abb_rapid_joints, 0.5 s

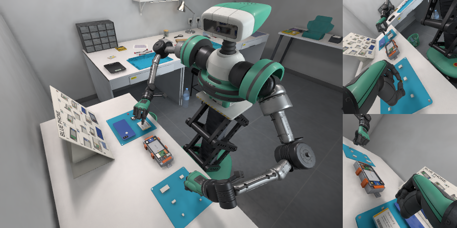R joints 31 81 -60 126 121 9 -58, 447 -165 875, 44 36 -82, 63 53 58, 0, tips 21 44 80, 18 47 124, 6 44 74, -10 40 66, -22 39 60. L joints 30 55 -21 92 97 -87 -75, 446 285 851, 0 -5 -100, 1 100 -5, 0, tips 18 -35 106, 19 -55 108, 7 -45 64, -10 -42 57, -22 -41 52. Torso joints 252. Base. Camera 719 471 1527, -45 -60 -66, -81 59 2
T_ROB_R: MoveAbsJ [31.2,81.1,-60.0,125.6,121.2,8.9,-57.7], vmax, fine, tool0;
T_ROB_R: g_MoveTo 0.0;
T_ROB_R: Set_thumb [21.4,44.3,80.1];
T_ROB_R: Set_index [17.7,46.8,124.2];
T_ROB_R: Set_middle [6.0,43.6,74.3];
T_ROB_R: Set_ring [-10.0,39.8,66.1];
T_ROB_R: Set_little [-22.1,38.7,59.6];
T_ROB_L: MoveAbsJ [29.8,54.8,-21.2,92.2,96.6,-86.7,-75.5], vmax, fine, tool0;
T_ROB_L: g_MoveTo 0.0;
T_ROB_L: Set_thumb [17.5,-35.4,106.1];
T_ROB_L: Set_index [18.7,-55.3,107.8];
T_ROB_L: Set_middle [6.7,-44.7,64.2];
T_ROB_L: Set_ring [-10.4,-42.4,57.1];
T_ROB_L: Set_little [-21.9,-41.4,52.1];
Set_torso [252.2];
Set_base [0.0,0.0,0.0];

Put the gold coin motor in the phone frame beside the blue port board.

T_ROB_R: MoveAbsJ [26.8,82.5,-55.7,125.6,111.6,8.1,-47.3], vmax, fine, tool0;
T_ROB_R: Set_thumb [21.4,44.5,80.2];
T_ROB_R: Set_index [17.6,47.6,124.8];
T_ROB_R: Set_middle [6.0,43.6,74.0];
T_ROB_R: Set_ring [-10.1,39.8,66.0];
T_ROB_R: Set_little [-22.1,38.7,59.5];
T_ROB_L: MoveAbsJ [32.9,46.1,-28.4,101.6,87.6,-81.7,-60.5], vmax, fine, tool0;
T_ROB_L: Set_thumb [17.5,-39.0,103.8];
T_ROB_L: Set_index [18.9,-52.2,106.2];
T_ROB_L: Set_middle [6.6,-44.9,64.9];
T_ROB_L: Set_ring [-10.6,-42.7,57.1];
T_ROB_L: Set_little [-21.4,-41.0,52.3];
Set_base [0.2,0.1,0.0];
